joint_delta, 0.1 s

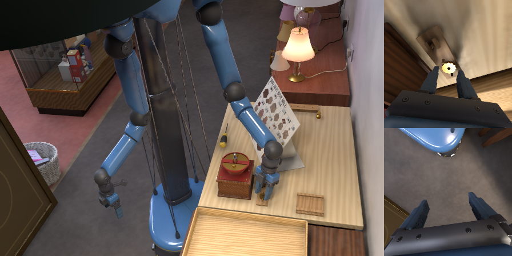R joints 78 -10 71 0 -62 0, 132 -449 702, 0 0 -100, 98 22 0, 94. L joints -7 26 50 16 -74 -82, 576 98 837, 2 -26 -96, 100 9 0, 43. Torso joints 807. Base. Camera 1445 -656 2111, -70 37 -61, 53 84 -10

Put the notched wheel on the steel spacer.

R501500500500500499500 L500509465502527493500 B500500500
